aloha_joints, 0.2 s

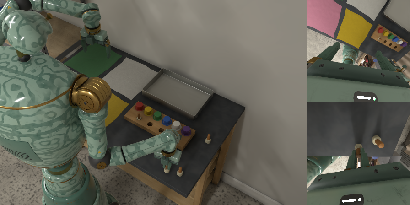R joints -11 -2 55 109 147 124 84, 146 -487 56, 0 1 -100, 0 -100 -1, 12. L joints 109 4 -103 88 -100 95 -129, 410 -39 389, 0 0 -100, 0 -100 0, 110. Torso joints 493. Base. Camera -640 -722 1413, 62 24 -75, 36 -93 0
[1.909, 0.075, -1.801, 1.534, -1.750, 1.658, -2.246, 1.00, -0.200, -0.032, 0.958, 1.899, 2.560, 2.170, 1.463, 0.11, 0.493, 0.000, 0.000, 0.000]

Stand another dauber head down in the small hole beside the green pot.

[1.911, 0.076, -1.800, 1.535, -1.749, 1.660, -2.246, 1.00, -0.246, 0.011, 0.923, 1.975, 2.546, 2.290, 1.461, 0.06, 0.492, 0.000, 0.000, 0.000]
